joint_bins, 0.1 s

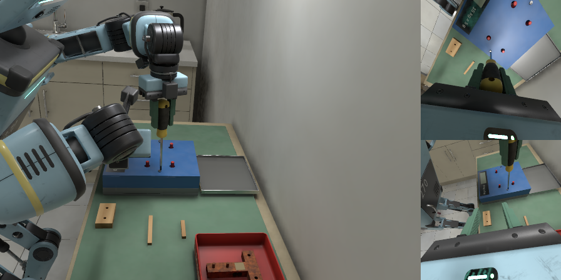R joints 100 81 -55 116 -41 72 -58, 414 -264 1040, 1 82 -57, 100 0 2, 48. L joints 139 -4 -89 68 -73 97 10, 497 -89 1031, 1 0 -100, 90 44 1, 33. Torso joints 359. Base. Camera 468 -926 1393, 17 88 -43, 99 -14 9

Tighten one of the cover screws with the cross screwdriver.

128 128 128 128 128 128 128 112 130 128 125 127 131 126 171 1 128 128 128 128
